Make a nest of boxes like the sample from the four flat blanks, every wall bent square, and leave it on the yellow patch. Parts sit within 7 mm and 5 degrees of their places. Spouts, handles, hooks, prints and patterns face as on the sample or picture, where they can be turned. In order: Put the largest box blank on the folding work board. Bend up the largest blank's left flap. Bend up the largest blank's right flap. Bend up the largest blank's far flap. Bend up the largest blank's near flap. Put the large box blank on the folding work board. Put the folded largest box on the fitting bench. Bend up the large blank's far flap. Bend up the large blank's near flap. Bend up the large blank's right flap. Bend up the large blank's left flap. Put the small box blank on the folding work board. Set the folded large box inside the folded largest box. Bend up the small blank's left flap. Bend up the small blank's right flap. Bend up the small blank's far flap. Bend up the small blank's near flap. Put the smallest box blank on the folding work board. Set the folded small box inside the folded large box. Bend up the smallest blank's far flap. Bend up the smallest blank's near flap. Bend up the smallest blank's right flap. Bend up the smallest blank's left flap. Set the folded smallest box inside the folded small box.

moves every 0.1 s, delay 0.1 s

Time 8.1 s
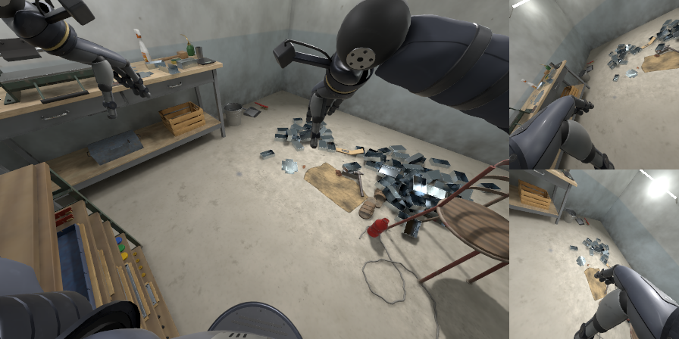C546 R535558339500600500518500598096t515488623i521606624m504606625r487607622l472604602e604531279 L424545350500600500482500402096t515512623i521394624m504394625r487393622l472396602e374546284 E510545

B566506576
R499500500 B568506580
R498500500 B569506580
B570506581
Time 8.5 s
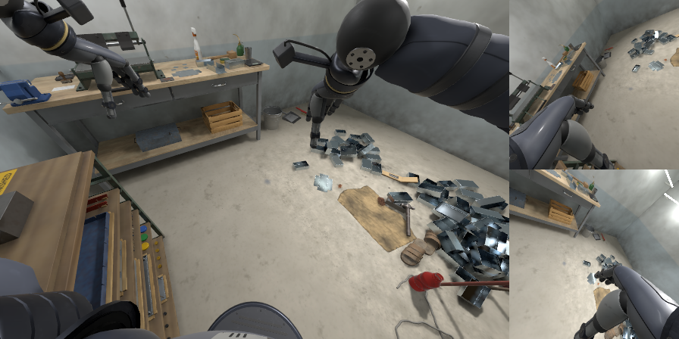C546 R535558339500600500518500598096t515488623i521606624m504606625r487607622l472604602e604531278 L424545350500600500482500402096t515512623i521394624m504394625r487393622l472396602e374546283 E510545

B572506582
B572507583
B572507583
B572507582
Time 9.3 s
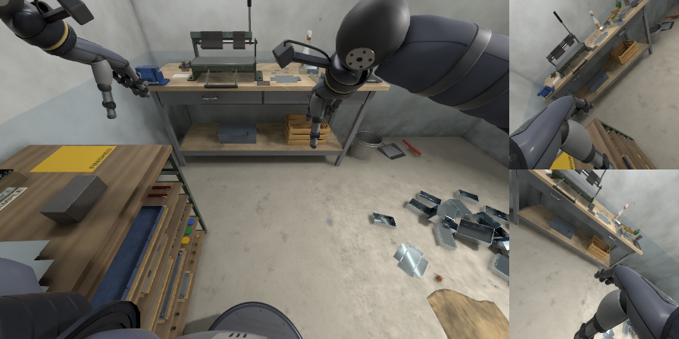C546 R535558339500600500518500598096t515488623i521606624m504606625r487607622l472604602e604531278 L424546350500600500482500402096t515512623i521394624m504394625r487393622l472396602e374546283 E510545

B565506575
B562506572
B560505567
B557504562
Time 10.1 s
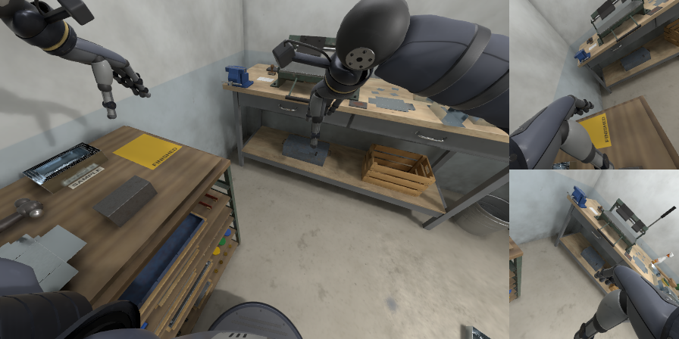C546 R535558339500600500518500598096t515488623i521606624m504606625r487607622l472604602e604531280 L424546350500600500482500402096t515512623i521394624m504394625r487393622l472396602e373546283 E510545

R501499498 L500499499 B537502537
B533502533
B528501527
L500500499 B523501520
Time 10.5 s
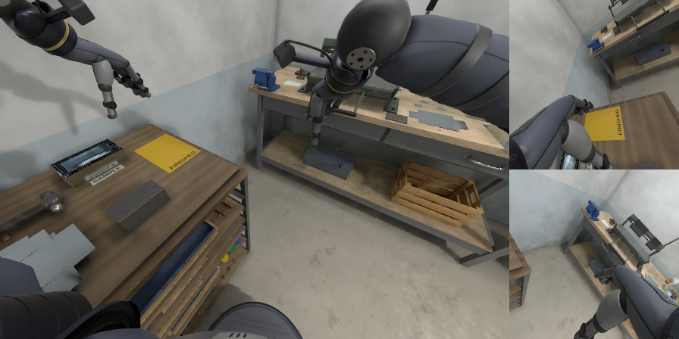C546 R535558339500600500518500598096t515488623i521606624m504606625r487607622l472604602e604531282 L424546350500600500482500402096t515512623i521394624m504394625r487393622l472396602e373546283 E510545

B518501515
R502499498 L502499498 B513500511
B508500506
L501499499
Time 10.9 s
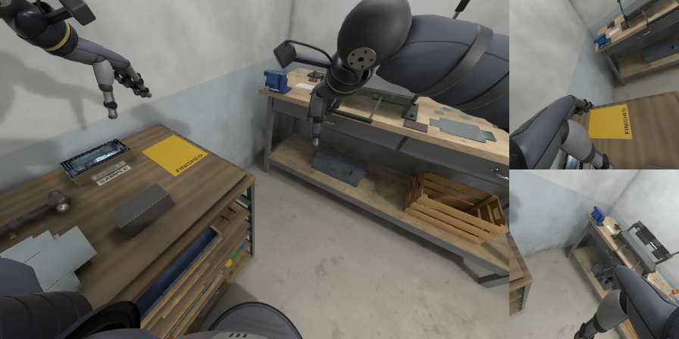C546 R536558339500600500518500598096t515488623i521606624m504606625r487607622l472604602e604531284 L424546350500600500482500402096t515512623i521394624m504394625r487393622l472396602e373546283 E510545

hold
hold
hold
hold
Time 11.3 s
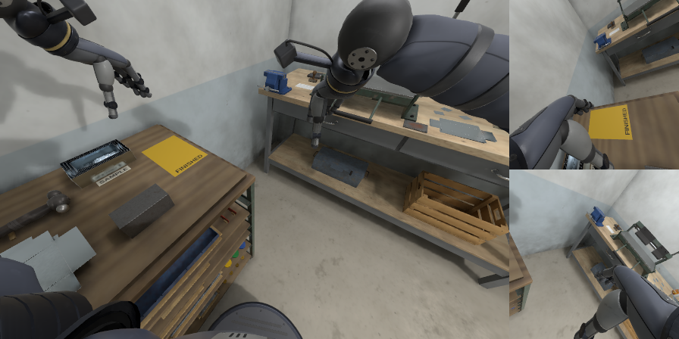C546 R535558339500600500518500598096t515488623i521606624m504606625r487607622l472604602e604531285 L424546351500600500482500402096t515512623i521394624m504394625r487393622l472396602e373546284 E510545

hold
hold
hold
hold
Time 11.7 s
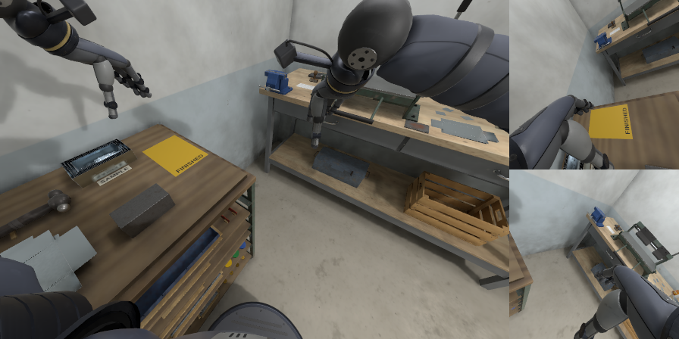C546 R535558339500600500518500598096t515488623i521606624m504606625r487607622l472604602e604531285 L424546350500600500482500402096t515512623i521394624m504394625r487393622l472396602e373546284 E510545

B500500504
B501500512
B502500523
R498500500 B503500532
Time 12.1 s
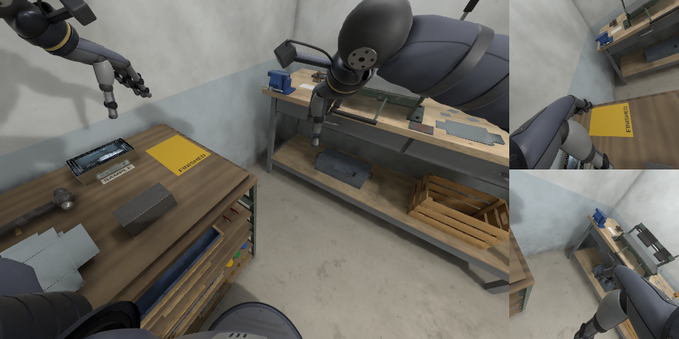C546 R535558339500600500518500598096t515488623i521606624m504606625r487607622l472604602e604531284 L424546351500600500482500402096t515512623i521394624m504394625r487393622l472396602e373546285 E510545

L498500500 B503500539
B503500546
L499500499 B504500554
B505500561
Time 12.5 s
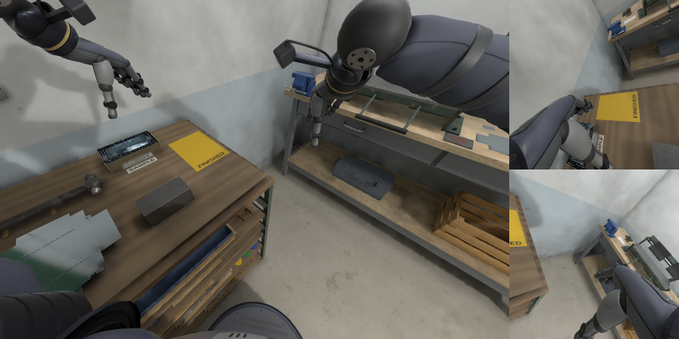C546 R535558339500600500518500598096t515488623i521606624m504606625r487607622l472604602e605531282 L424546350500600500482500402096t515512623i521394624m504394625r487393622l472396602e374546286 E510545

R499500500 B505500567
L499500500 B505500571
R499499500 B505501576
B506501579
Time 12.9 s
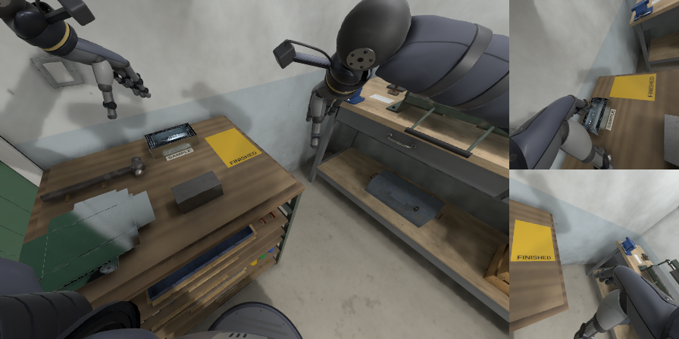C546 R535558339500600500518500598096t515488623i521606624m504606625r487607622l472604602e605531281 L424546350500600500482500402096t515512623i521394624m504394625r487393622l472396602e375546286 E510545

B506501581
B506501581
B505501581
R500500499 L500500499 B505501580
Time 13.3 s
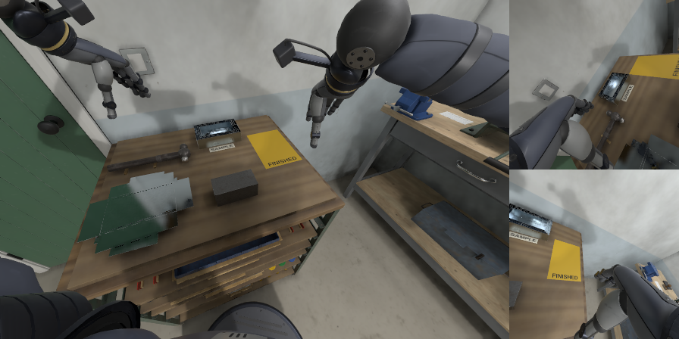C546 R535558339500600500518500598096t515488623i521606624m504606625r487607622l472604602e605531281 L424546350500600500482500402096t515512623i521394624m504394625r487393622l472396602e375546286 E510545

B505501578
B506501575
B505501571
B504501565
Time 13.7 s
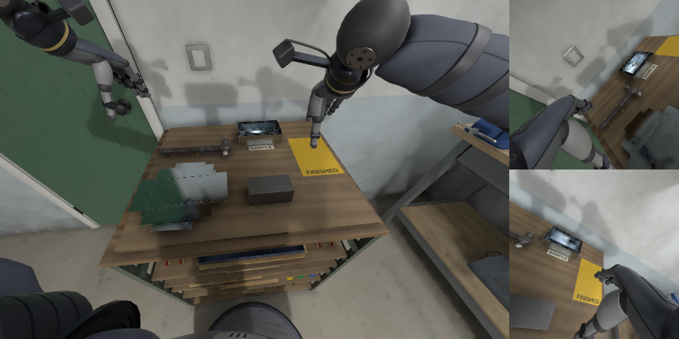C546 R535558339500600500518500598096t515488623i521606624m504606625r487607622l472604602e605531282 L424546350500600500482500402096t515512623i521394624m504394625r487393622l472396602e375546286 E510545

B504501559
L501499499 B504501553
B503501546
B502501538
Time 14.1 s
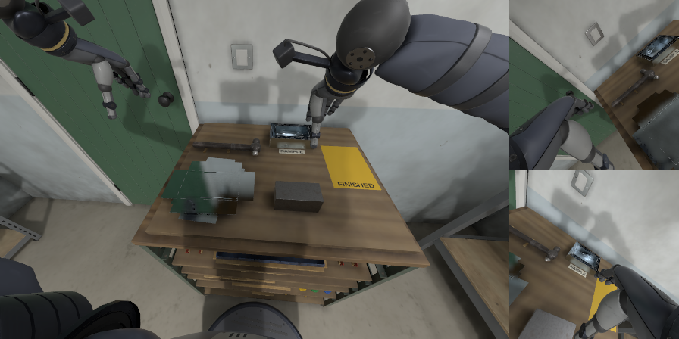C546 R535558339500600500518500598096t515488623i521606624m504606625r487607622l472604602e605531283 L424546350500600500482500402096t515512623i521394624m504394625r487393622l472396602e374546285 E510545

R502500500 B502501530
B501501521
L502499500 B500501511
R502500499
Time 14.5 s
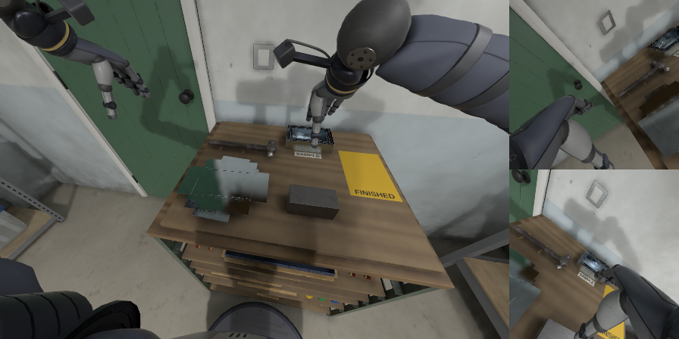C546 R535558339500600500518500598096t515488623i521606624m504606625r487607622l472604602e604531284 L424546350500600500482500402096t515512623i521394624m504394625r487393622l472396602e373546284 E510545

hold
L501500500
hold
hold
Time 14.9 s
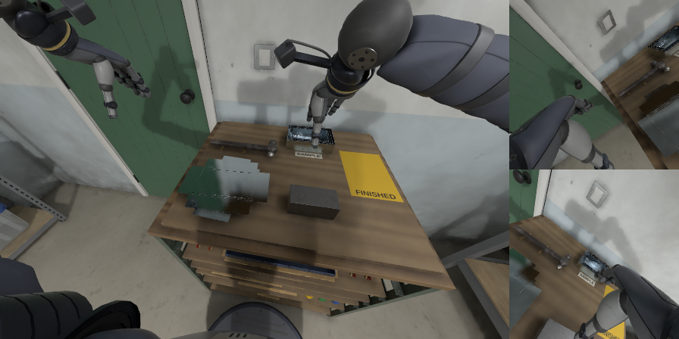C546 R536558339500600500518500598096t515488623i521606624m504606625r487607622l472604602e604531285 L424546350500600500482500402096t515512623i521394624m504394625r487393622l472396602e373546284 E510545

R500499500 L500498500 B500500500
R500494500e500494500 L500494500e500494500
R500488500e500487500 L500488500e500488499
R500482499e500482500 L500482499e500482500
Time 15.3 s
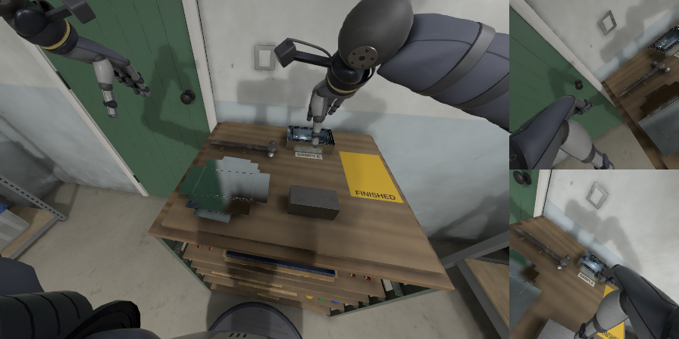C546 R535558339500600500518500598096t515488623i521606624m504606625r487607622l472604602e604531284 L424545351500600500482500402096t515512623i521394624m504394625r487393622l472396602e373547284 E510545

R500477499e500479500 L500477499e501479501
R500473499e499477500 L500473499e502477502
R500476500e499478500 L500476500e501479502
R500479500e500479500 L501479500e500480500
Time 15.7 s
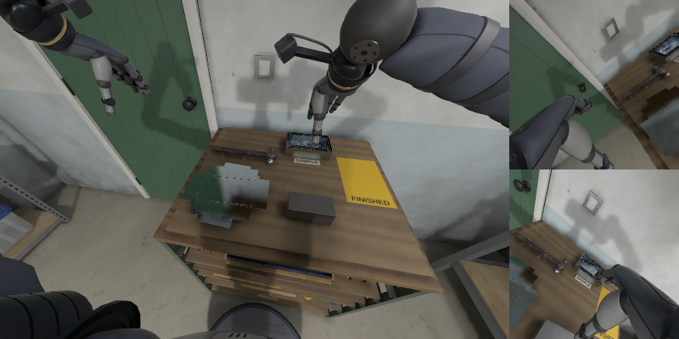C546 R536556339500600500518500598096t515488623i521606624m504606625r487607622l472604602e603531285 L424544350500600500482500402096t515512623i521394624m504394625r487393622l472396602e373547284 E510545

R500480500e500479500 L501480500e500479500
R500480500e500480500 L500479500e500479499
R500481500e500481500 L500481500e500481499
R500481500e500481500 L500481500e500482500
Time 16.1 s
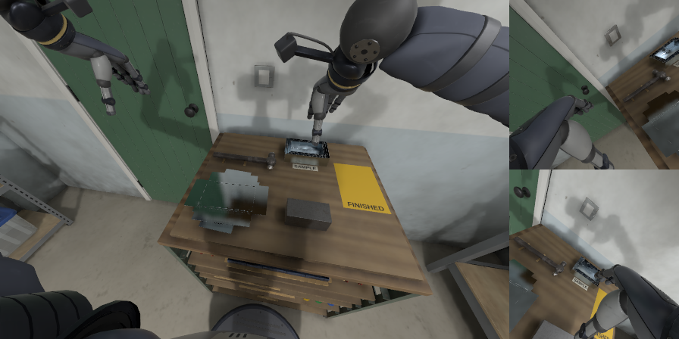C546 R536556339500600500518500598096t515488623i521606624m504606625r487607622l472604602e603531285 L424543351500600500482500402096t515512623i521394624m504394625r487393622l472396602e373546284 E510545

R500481500e500481500 L500481500e500481500
R500481500e500481500 L500481500e500481500
R500482499e501482500 L500482499e499482499
R500480499e501480500 L500481499e500481500
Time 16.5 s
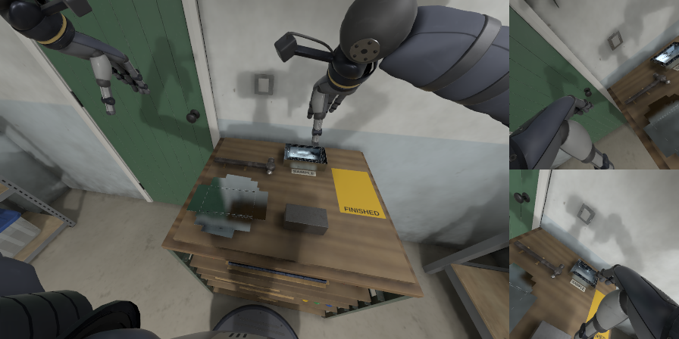C546 R535556339500600500518500598096t515488623i521606624m504606625r487607622l472604602e603531284 L424544351500600500482500402096t515512623i521394624m504394625r487393622l472396602e374546284 E510545

R501480500e501479500 L500480500e500479499
R501483500e501481500 L501482500e499479498
R500489500e501486500 L500488500e498484497
hold
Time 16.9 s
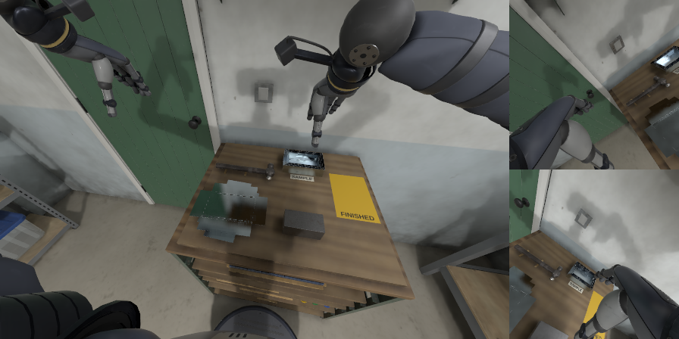C546 R536557339500600500518500598096t515488623i521606624m504606625r487607622l472604602e604531285 L424545351500600500482500402096t515512623i521394624m504394625r487393622l472396602e373547284 E510545

hold
L500500500
hold
hold
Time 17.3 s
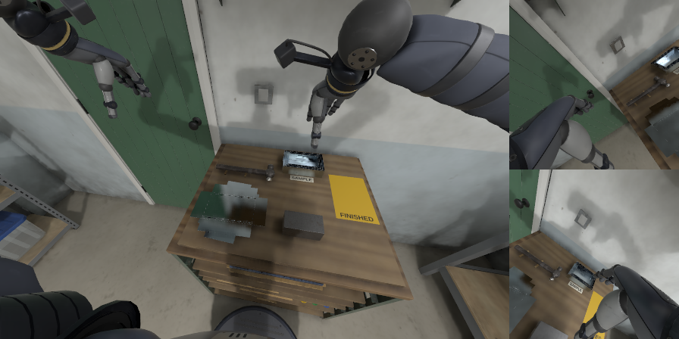C546 R536558339500600500518500598096t515488623i521606624m504606625r487607622l472604602e604531284 L424546350500600500482500402096t515512623i521394624m504394625r487393622l472396602e373546283 E510545

E498502
E486515
E469534
E458546
E464539
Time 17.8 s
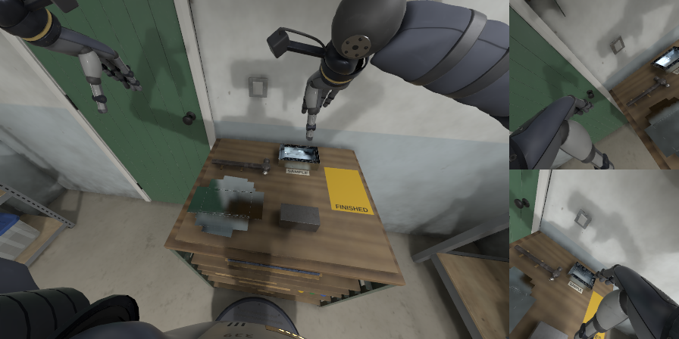C549 R530557341500600500513500599096t515488623i521606624m504606625r487607622l472604602e601529290 L418544347500600500487500401096t515512623i521394624m504394625r487393622l472396602e370545278 E507548

hold
hold
hold
hold
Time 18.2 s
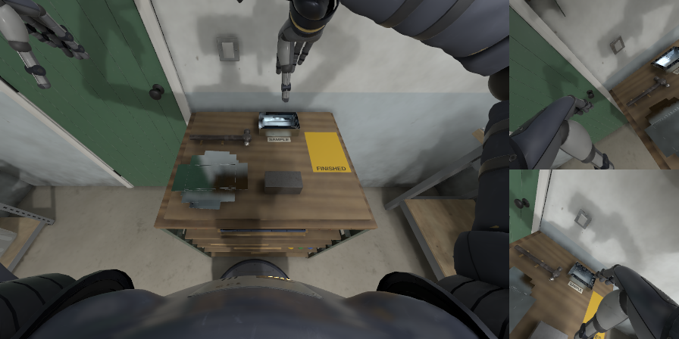C556 R516554346500600500501500600096t515488623i521606624m504606625r487607622l472604602e592527304 L404541338500600500499500400096t515512623i521394624m504394625r487393622l472396602e365542263 E500556

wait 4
Li501500500r500513502l500503502
Li502500500m501500500r500546492l502524507
Li502500500m502500500r502561468l506556494
Lr503548450l507560465
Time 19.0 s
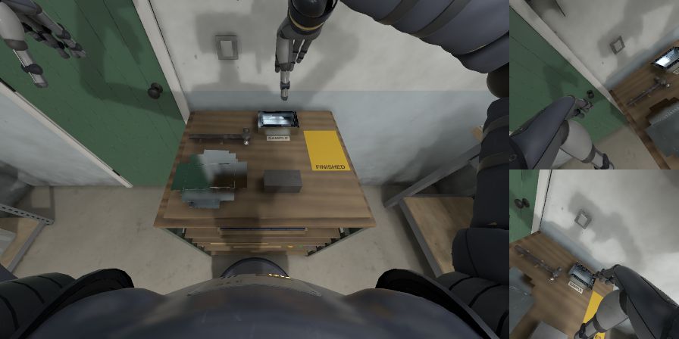C557 R515554346500600500501500600096t515488623i521606624m504606625r487607622l472604602e592527304 L404541338500600500499500400096t515512623i522395624m504394625r487413623l472403606e365542263 E500556

Lr502520455l504537454
Ll501508468
Lr500500492l500499486
Lr500500498
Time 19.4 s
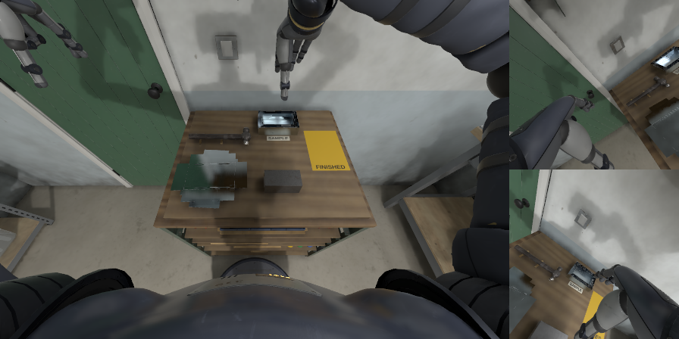C557 R515554346500600500501500600096t515488623i521606624m504606625r487607622l472604602e592527304 L404541338500600500499500400096t515512623i523394624m506394625r490460569l478462565e365542263 E500556

Lr500500499l501500498
Ri501500500r500487501l500497502 Ll501500498
Ri502500500m501500500r500460494l502476507
Ri502500500m502500500r502439468l506444494 Ll500500499
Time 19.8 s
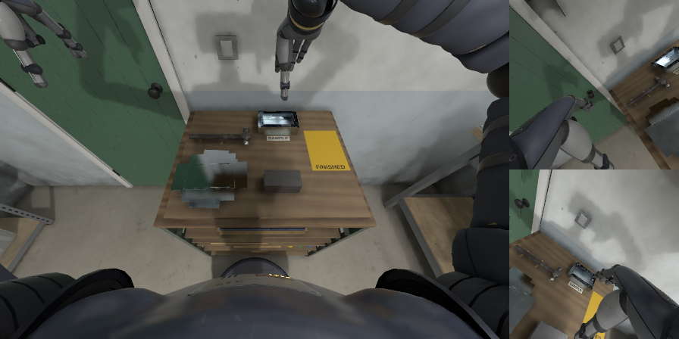C557 R515554346500600500501500600096t515488623i521606624m504606625r487603622l472604603e592527304 L404541338500600500499500400096t515512623i523394624m506394625r490460567l479461561e365542263 E500556

Rm502500500r503450451l507440465
Rr502476457l504463454
Rl501492468
Rr500500494l500501486
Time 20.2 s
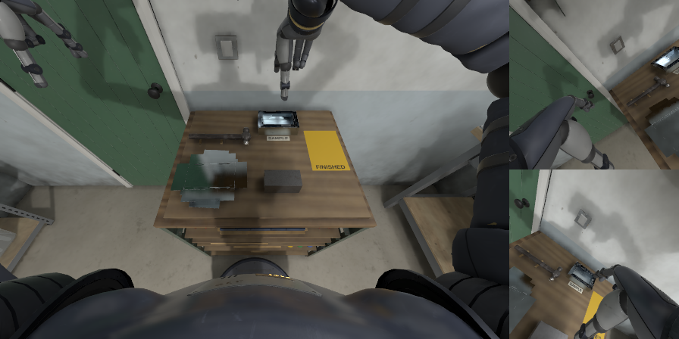C557 R515554346500600500501500600096t515488623i523606624m506606625r490541582l478540584e592527304 L404541338500600500499500400096t515512623i523394624m506394625r490460566l478461560e365542263 E500556

Rt500501501i500497501m500498500r500501495l501501494 Lt500498501i501503501m500502500
R500504500496505505500t500510501i500487501m500490500 L503506501498505500500t500490501i501513501m500510500
R500509501491511511500t500512501i500486501m500488500 L508514503495512500500t500489501i500514501m500512500
R500514502488515515500t500515501i501489500m500488500 L511521505493517500500t500486501i500511500m500512500
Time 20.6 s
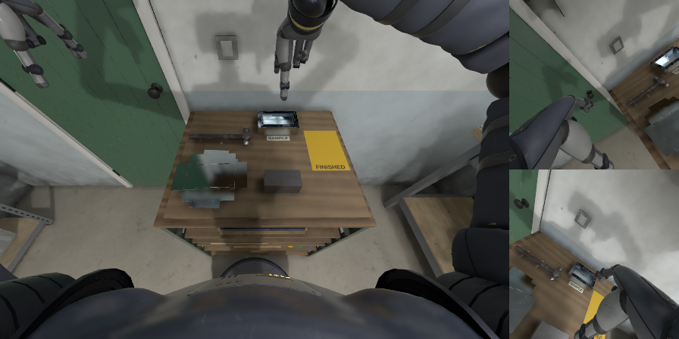C557 R515554346497600498504502600095t515491624i523600626m506603625r490540567l479539560e592527305 L404542338500600499496499400095t515509624i524400626m506397625r490460566l478461560e365542263 E500556

R500515503486518516500t500513500i501490500m500488500 L513524505492520499500t500488500i500511500m500512500
R501516502484520517500t500513500i500489500m500488500 L513525505492521498500t500488500i500511500m500512500
R501516502483521517500t500513500i500489500m500488500 L513527503493522497500t500488500i500511500m500512500
R502516502482523517500t500512500i500489500m500488500 L513529502494524495500t500489500i500512500m500512500
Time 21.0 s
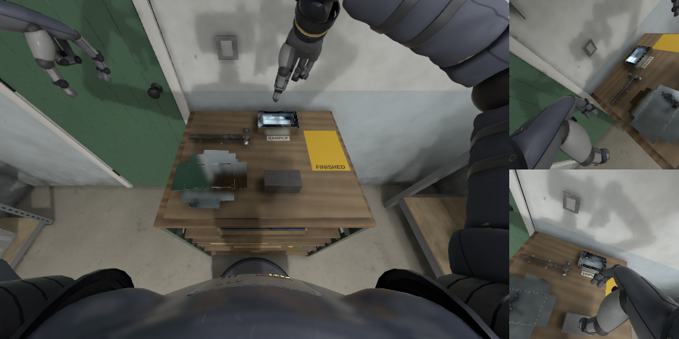C557 R514560346475595484523522595065t515507624i524586626m506588625r490540567l479539559e594534305 L409551339499599489472489405066t515494625i524414626m506412625r490460566l478461560e366544266 E500556

R503517502480525517500t500510500i500488500m500488500 L514530502495524493500t500490500i500512500m500512500
R504518503478526516500t500509500i500487500m500488500 L514531501496524491500t500491500i500513500m500512500
R506518504477527515500t500509500i500494500m500489500 L513533500497525489500t500490500i500506500m500510500
R507519504475528514500t500503500i500495500m500495500 L511534500498524487500t500491500i500504500m500505500
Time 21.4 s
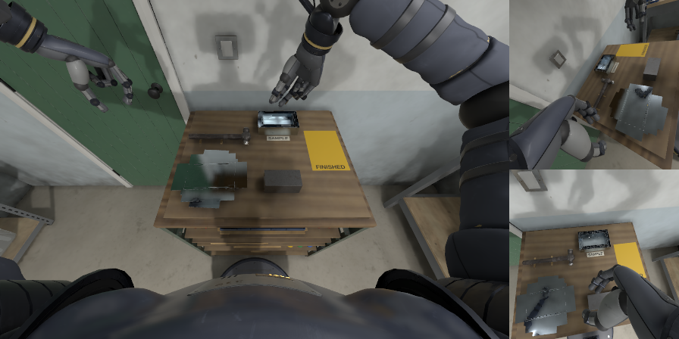C557 R514567347440576473545559567033t515522624i524569626m506571625r490540567l479539559e598543305 L416565340503598479436486425034t515480625i524431626m506429625r490460566l478461560e367549269 E500556

R509520504474528513500t500503500m500497500 L511534499500523486500t500496500m500503500
R509518503477524510500t500503499i500496499m500498499r500500499 L509529497501518487500t500499499i500502499e500511499
R508514501481519507500t500501500i500499500m500499500 L506523497501513489500t500499500i500501500
R507511501484516505500t500504499i500498499m500498499 L504518497502510490500
